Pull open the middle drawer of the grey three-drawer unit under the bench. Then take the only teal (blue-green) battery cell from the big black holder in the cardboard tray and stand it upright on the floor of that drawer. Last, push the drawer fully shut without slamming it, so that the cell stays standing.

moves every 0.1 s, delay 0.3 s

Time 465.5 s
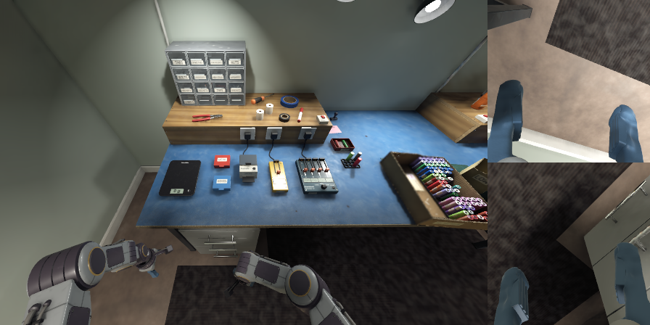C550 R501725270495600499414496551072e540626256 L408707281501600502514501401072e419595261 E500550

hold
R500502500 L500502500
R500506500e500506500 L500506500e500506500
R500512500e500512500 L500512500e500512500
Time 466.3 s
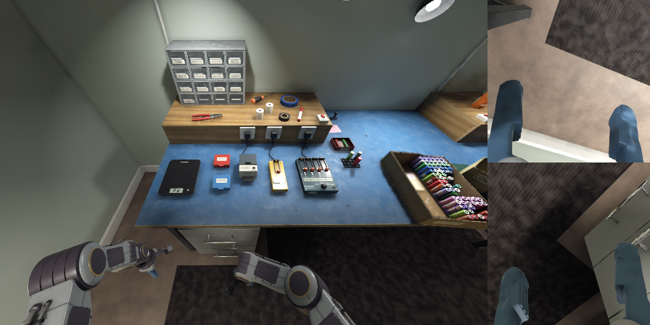C550 R501725270495600499414496551072e540627256 L408708281501600502514501401072e419595261 E500550

R500530499e498528497 L500530499e500529500
R500526500e499526499 L500526499e500526500
R500523501e501523501 L500523500e500523500
R500523501e501524501 L500523501e500523500
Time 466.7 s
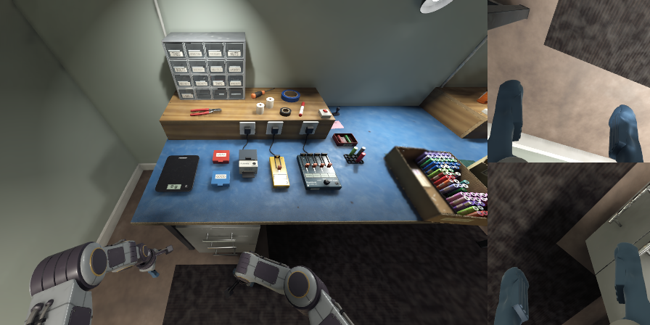C550 R501726270495600499414497551072e539627255 L408709281501600501514501401072e419596261 E500550

R500524500e500525500 L500524501e500525500
R500524500e500524500 L501524500e500524500
R500525500e499524500 L500525500e500525500
R500524500e500524501 L500524500e500523500
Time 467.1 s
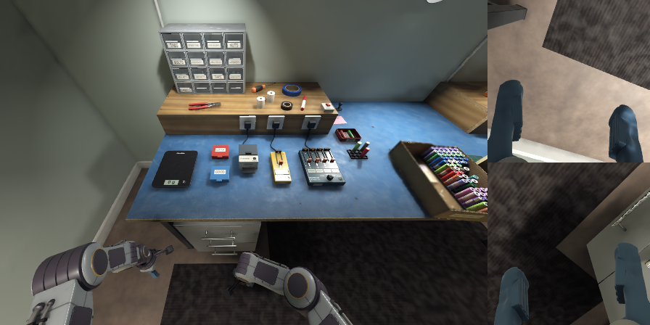C550 R501726270495600499414496551072e539628255 L408709281501600502514501401072e419597261 E500550

R500524500e501524501 L500524500e500524500
R500524500e501525501 L500524500e500524500
R500526500e500526500 L500526500e500526500
R500526500e500526500 L500526500e500526500
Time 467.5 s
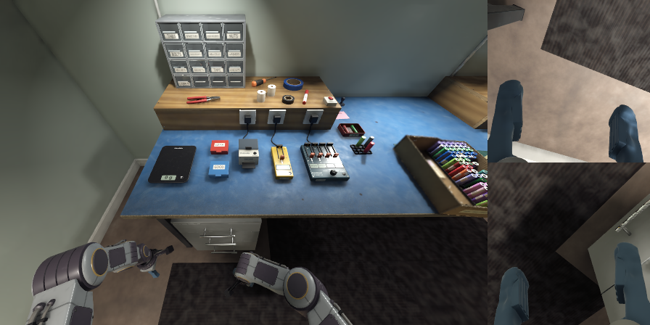C550 R501726270495600499414497551072e539628255 L408709281501600502514501401072e419597261 E500550

R500525500e500526500 L500525500e500525500
R500525500e500525500 L500525500e500525500
R500525500e500525500 L500525500e500525500
R500524500e500524501 L500524500e500524500
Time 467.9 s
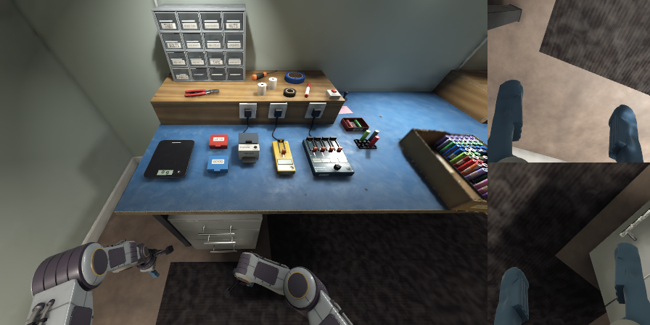C550 R501726270495600499414497551072e539628255 L408709281501600502514501401072e419597261 E500550

R500520500e503522503 L500520500e500520500
R500515500e504517504 L500515500e500515500
R500509500e503510503 L500509500
hold
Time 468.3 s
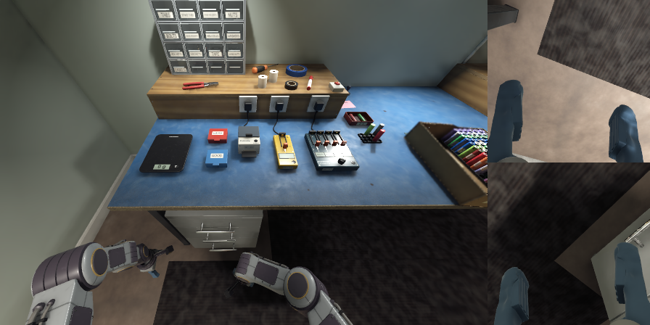C550 R501726270495600499414497551072e539628255 L408709281501600502514501401072e419597261 E500550

hold
hold
hold
R503495501500501501500 L503500501501500500500
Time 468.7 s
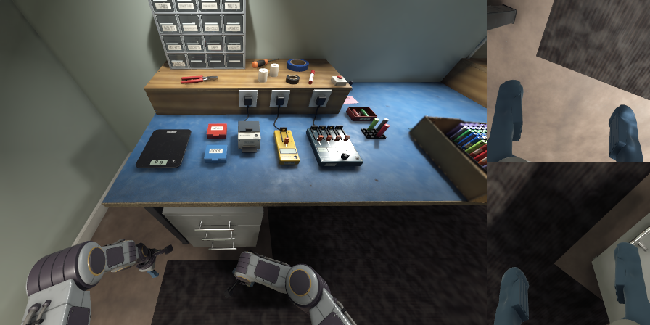C550 R501724270495600499414496551072e540626256 L408707281501600502514501401072e419594261 E500550

R507488502499503501500 L506500501502500500500
R515476504498505502500 L511501503505501500500
R522466505498508503496 L517501505507501501500
R528456506497510505500 L524501506509501501500
R531450506497511506494 L530501507511501501500
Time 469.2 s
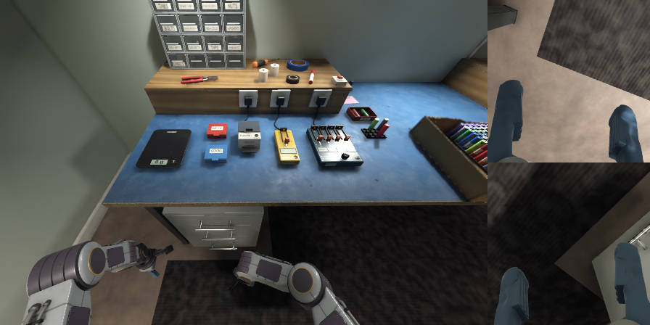C550 R502723270494600499415496552072e543625258 L409707281501600503514502401072e419594262 E500550

R532447506496511506500 L533502507513502501500
R531447506496511505500e554469501 L534502508514502501500
R531447506496512505500 L534502508515502501500
R531447507496512505497 L535501508515502501500
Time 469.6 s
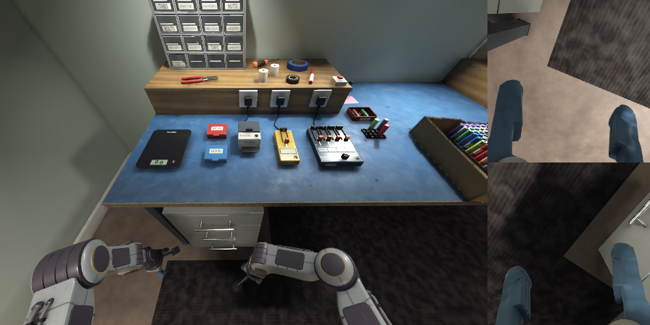C550 R511708272489599497421493561066e559615264 L416708283500599513513513402072e422593263 E500550

R532447507496512506500 L535501508515501501500
R532447507496512506500 L535501508515501501500
R532447506496512506500 L535501508515502501500
R532447506496512505495 L535501508514502502500
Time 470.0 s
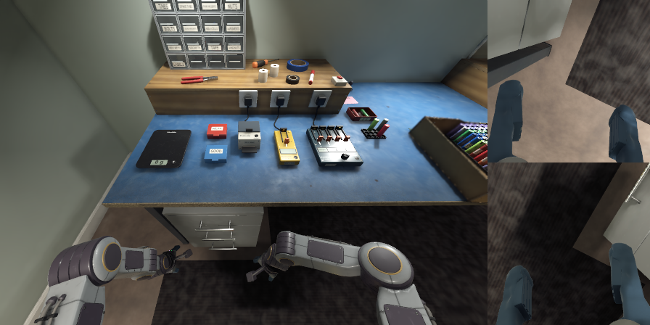C550 R522689275481598495432491572063e578604264 L429708286499595531510531405072e427595264 E500550

R532447507496512505500 L535500507514502502500
R531447508496512505496e532479474 L536500508515502501500
R530446510496512506500e527482474 L536500508515502501500
R528446511496512506500 L535501508515502501500
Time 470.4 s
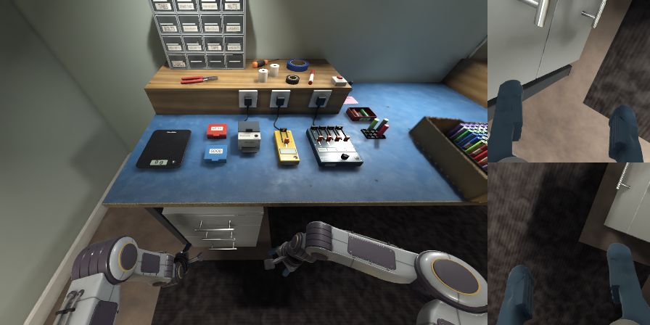C550 R533669277473596495444489582059e594593257 L441709289498588548507548412072e433599266 E500550

R527446513496512506500e516476478 L534500508514501501500
R527445514496512506500e511472480 L532500507514501501500
R526445515496513506500e506469482 L528500506512501501500
R525445516496513506500e501467484 L523500504510501501500
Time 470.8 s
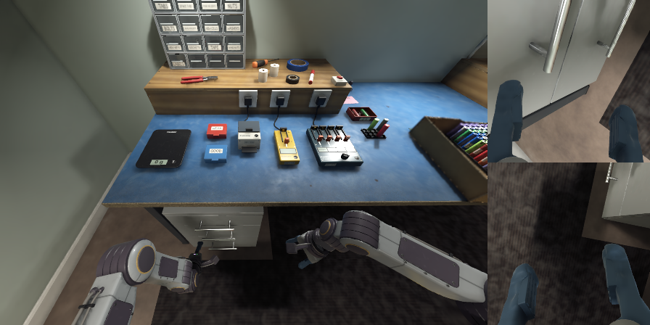C550 R544650281466594495458489590055e604585247 L454709292498578563504563422072e440605266 E500550

R523445518496513506500e496465487 L516500503507501501500
R521444520496513506500e491463489 L509500502
R520443521496513507500e485462492 L504500502502501500500
R520444523496514507500e479462494 L502500501
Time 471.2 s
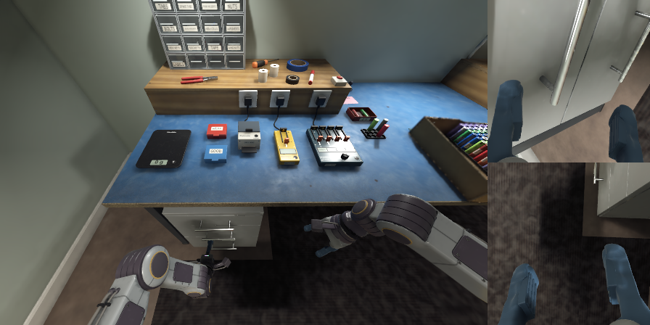C550 R554630286458591497473491596055e608575240 L465709294498567574502574433072e445612264 E500550

R519444524496514506500e473462498
R519444525496514506500e466465505
R517447524497513505500
R515452522498512505500
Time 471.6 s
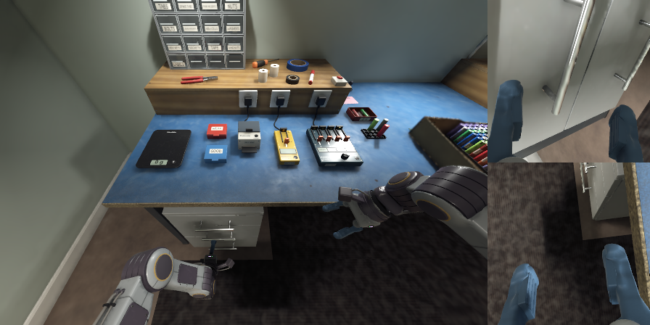C550 R561610293451587500490494599055e603561237 L468709295498564576501576436072e447614264 E500550

R510463517499509504500
R507474512499506503500
R504486506
R502494503
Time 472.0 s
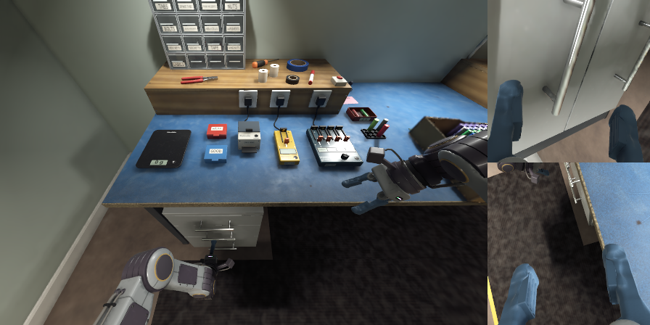C550 R568591301445583505507499600055e591550239 L468709295499564577501577436072e447614264 E500550

hold
hold
hold
L501503504500500500491
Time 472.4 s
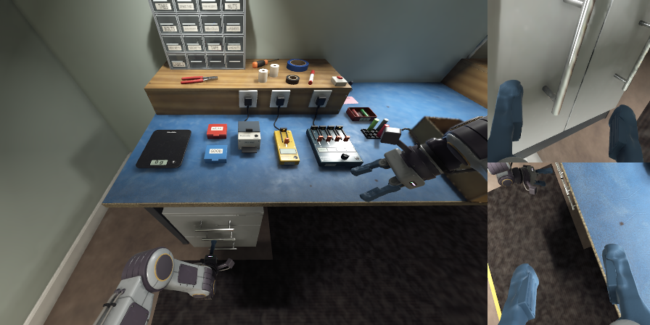C550 R570585304443582507512500599055e585548242 L468709295499564576501576436072e447614264 E500550

L502507509500500500469
L505514517
L506520523500500500466
L506521525
L504520523
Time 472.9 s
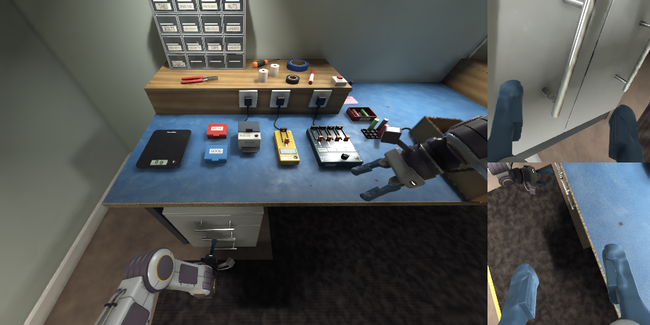C550 R570585304443582507512500599055e585548242 L468710296499564577501577436070e448615264 E500550

L502518521
L500517519
L500514516
L500511513
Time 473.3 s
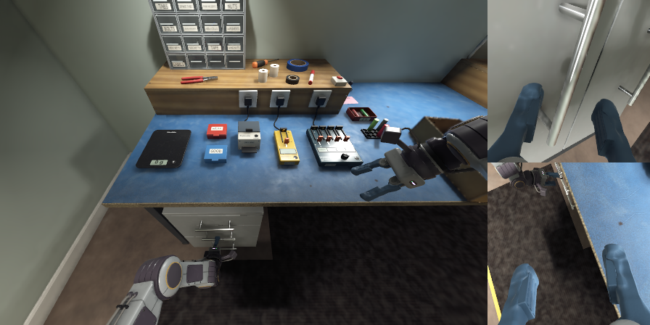C550 R570584304443582507512500599055e585548242 L470717305498564577502577436037e451622261 E500550

hold
L500503503
hold
L500500500500501500464
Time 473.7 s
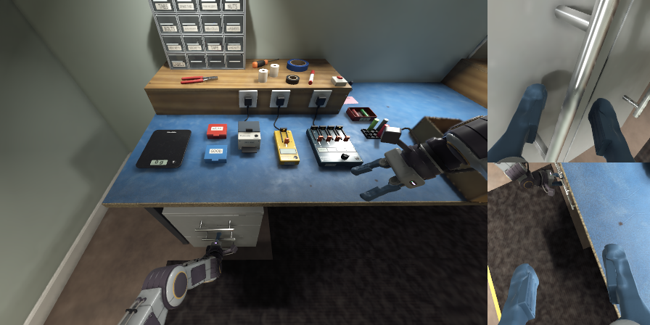C550 R570585304443582507512500599055e585548242 L470722311498564577502577436036e454628257 E500550

hold
L500500500500500500500
hold
hold
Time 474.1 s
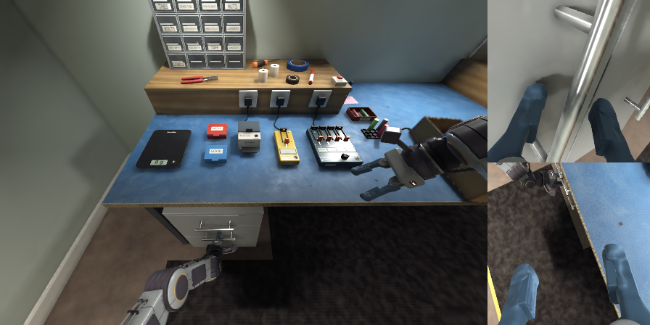C550 R570585304443582507512500599055e585548242 L470723312499564577501577436036e454629256 E500550

hold
hold
hold
hold
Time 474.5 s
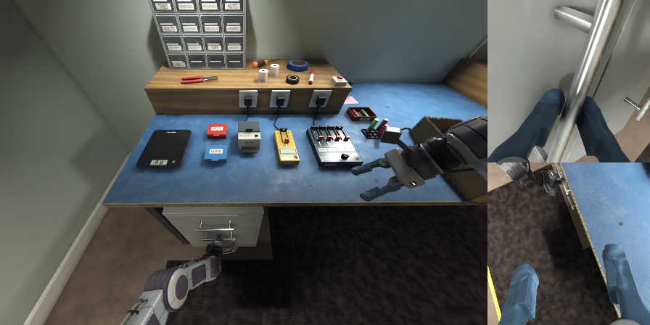C550 R570585304443582507512500599055e585548242 L470723312499564577501577436005e454629256 E500550

hold
L500499499
L500499495
L500499489
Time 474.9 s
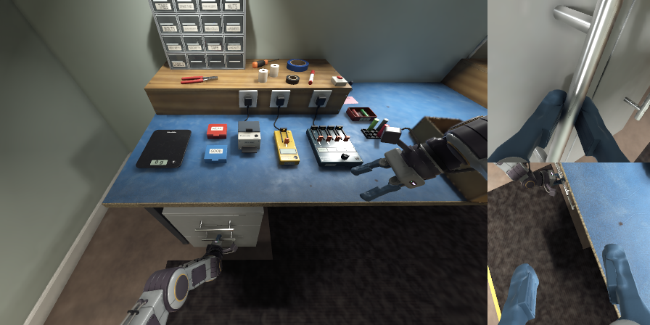C550 R570585304443582507512500599055e585548242 L470723312499564576501576436004e454629256 E500550

L500499481
L501499471
L501499457e499492505
L501499447e499493505
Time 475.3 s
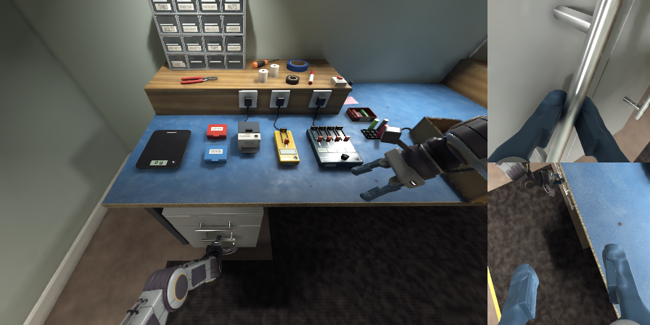C550 R570584304443582507512500599055e585548241 L470723311499564577501577436004e454629256 E500550

L501500444
L501500448
L501500447
L501500442
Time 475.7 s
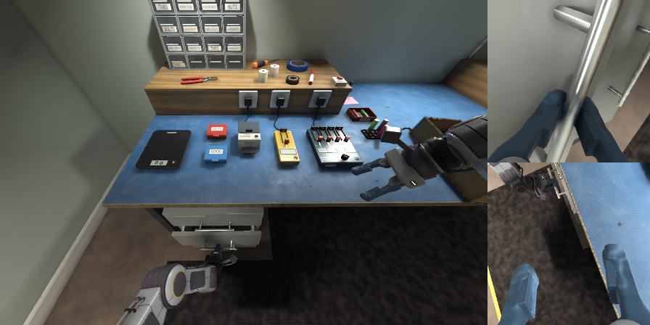C550 R570584304443582507512500599055e584548242 L470723299499564576501576436004e453627258 E500550

L501500437
L502500436
L502500438
L502500441
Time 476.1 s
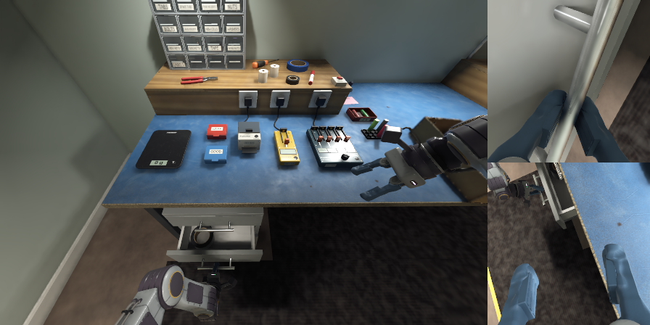C550 R570584304443582507512500599055e584548241 L470723279498564577501577436004e450629256 E500550

L502500445
L502500451
L502499463
L502499476
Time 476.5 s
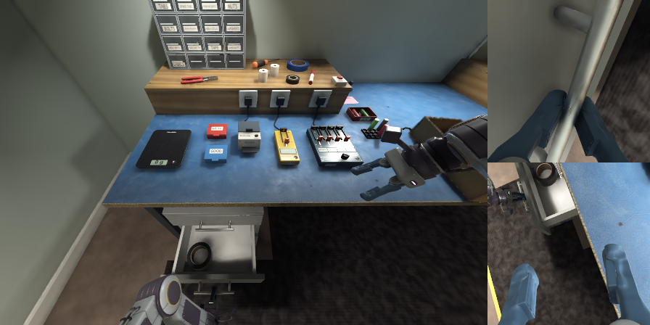C550 R570584304443582507512500599055e584548241 L471723257498564577501577436004e448637251 E500550

L502499488
L502499495500500499530
hold
hold
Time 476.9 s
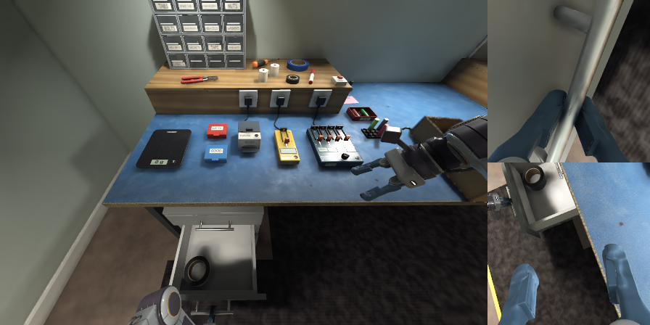C550 R570584304443582507512500599055e585548242 L471723243498564577501577436004e448642245 E500550

hold
L499500501
hold
L500500499
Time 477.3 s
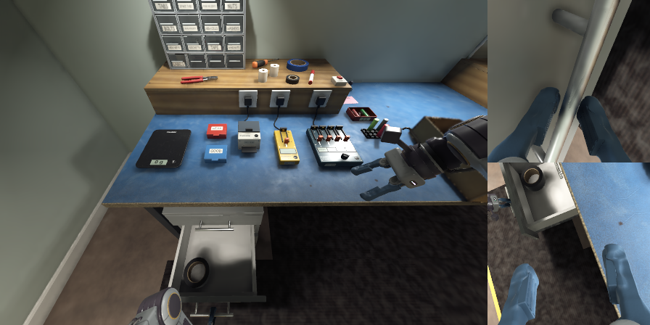C550 R570584304443582507512500599055e584548242 L471723242499564577502577436020e448643245 E500550

L500497496499500500500
L500493492498500500500
L500487485496500500500
L500481477495500500500
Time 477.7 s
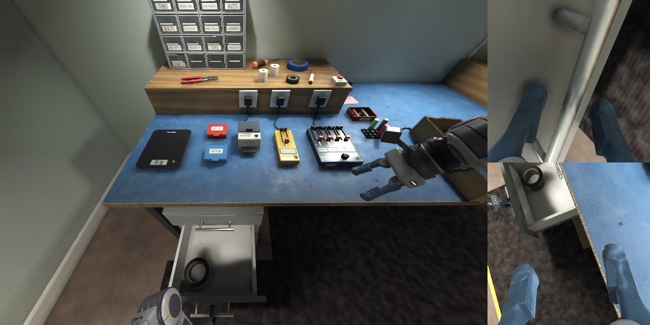C550 R570584304443582507512500599055e585548242 L471723242499564577502577436036e448643245 E500550

L500478472494500500500
L500477471494500500500e483504494
L500482477496500500500
L500487485497500500500
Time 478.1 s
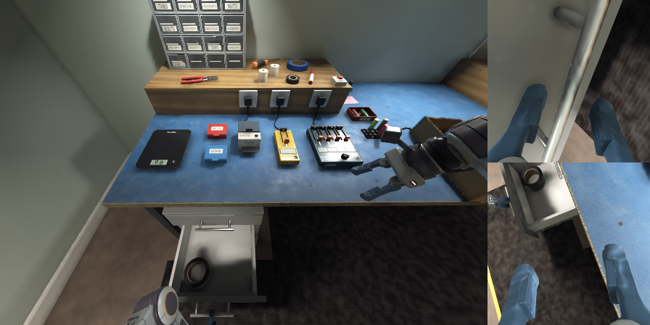C550 R570584304443582507512500599055e584548242 L471719237499567574502574433036e445642245 E500550

hold
L500497497
hold
hold
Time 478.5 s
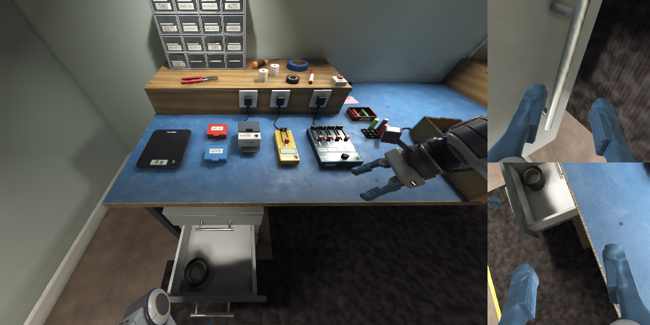C550 R570584304443582507512500599055e585548242 L471712228499572570502570428036e440643244 E500550

hold
hold
B500497500
B501491501
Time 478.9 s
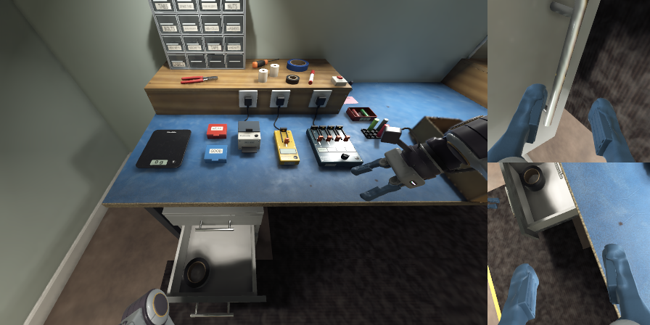C550 R570584304443582507512500599055e585548242 L471711227499572569502569428036e440643243 E500550

B502485502
L504500501 B502479503
B503473504
B503467505
